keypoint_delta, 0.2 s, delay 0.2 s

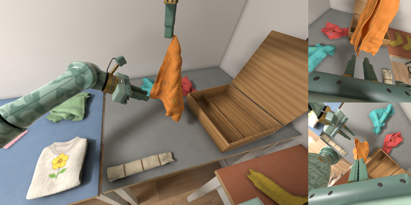R 40 103 365, 0 100 0, 32 0 95, 1. L -36 320 350, 80 56 20, 24 0 -97, 22. Base. Head -14 46. Camera 503, 0 72 70, 100 0 0

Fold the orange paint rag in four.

R500500500501500504498500496 B500500500 E501500
